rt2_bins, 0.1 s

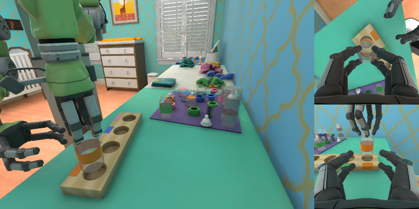R 551 19 97, 51 85 -14, 86 -52 0, 61, tips 18 -38 147, 18 38 147, -18 38 147, -18 -38 147. L 608 109 146, -1 -1 -100, -95 -32 1, 21, tips 19 19 146, 18 -19 146, -18 -18 146, -18 18 146. Base. Camera 925 160 322, -85 33 -40, 38 92 -5

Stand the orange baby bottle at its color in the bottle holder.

0 128 128 128 128 128 128 132 128 128 128 128 128 128 128 128 128 128 128 128 128 128 125 128 128 128 242 128 128 128 128 128 128 128 128 128 128 128 127 128 128 128
